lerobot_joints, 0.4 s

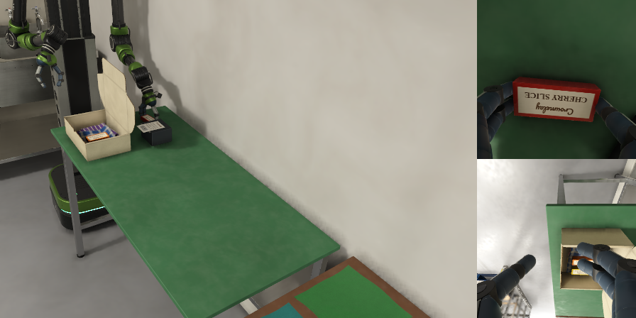R joints -24 -27 138 -48 -99 -81, 357 -210 223, 37 0 -93, -16 99 -7, 52, tips 0 -35 146, 12 34 146, -12 34 146. L joints -2 -5 90 -15 -47 -157, 492 228 19, 0 0 -100, 97 26 0, 94, tips 0 55 145, 12 -56 147, -12 -57 147. Torso joints 795. Base. Camera 2455 -527 1071, -70 48 -52, 52 85 9
{"right_j1.pos": -24.3, "right_j2.pos": -26.5, "right_j3.pos": 138.3, "right_j4.pos": -48.5, "right_j5.pos": -99.4, "right_j6.pos": -81.2, "right_grip.pos": 41, "right_thumb_x.pos": 0.0, "right_thumb_y.pos": -35.1, "right_thumb_z.pos": 145.6, "right_index_x.pos": 11.5, "right_index_y.pos": 33.8, "right_index_z.pos": 146.4, "right_middle_x.pos": -11.5, "right_middle_y.pos": 33.7, "right_middle_z.pos": 146.4, "left_j1.pos": -1.9, "left_j2.pos": -4.9, "left_j3.pos": 90.0, "left_j4.pos": -14.7, "left_j5.pos": -47.3, "left_j6.pos": -157.0, "left_grip.pos": 75, "left_thumb_x.pos": 0.0, "left_thumb_y.pos": 54.6, "left_thumb_z.pos": 145.2, "left_index_x.pos": 11.5, "left_index_y.pos": -56.5, "left_index_z.pos": 146.6, "left_middle_x.pos": -11.5, "left_middle_y.pos": -56.7, "left_middle_z.pos": 146.8, "t1.pos": 794.8, "forward.pos": 0.0, "left.pos": 0.0, "turn_left.pos": 0.0}

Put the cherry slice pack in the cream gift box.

{"right_j1.pos": -24.3, "right_j2.pos": -26.5, "right_j3.pos": 138.3, "right_j4.pos": -48.5, "right_j5.pos": -99.3, "right_j6.pos": -81.2, "right_grip.pos": 41, "right_thumb_x.pos": 0.0, "right_thumb_y.pos": -35.5, "right_thumb_z.pos": 145.5, "right_index_x.pos": 11.5, "right_index_y.pos": 34.5, "right_index_z.pos": 146.3, "right_middle_x.pos": -11.5, "right_middle_y.pos": 33.7, "right_middle_z.pos": 146.4, "left_j1.pos": -1.5, "left_j2.pos": -6.1, "left_j3.pos": 96.6, "left_j4.pos": -13.2, "left_j5.pos": -52.5, "left_j6.pos": -158.5, "left_grip.pos": 63, "left_thumb_x.pos": 0.0, "left_thumb_y.pos": 41.5, "left_thumb_z.pos": 146.1, "left_index_x.pos": 11.5, "left_index_y.pos": -42.6, "left_index_z.pos": 147.6, "left_middle_x.pos": -11.5, "left_middle_y.pos": -45.0, "left_middle_z.pos": 147.8, "t1.pos": 794.9, "forward.pos": 0.0, "left.pos": 0.1, "turn_left.pos": 0.0}
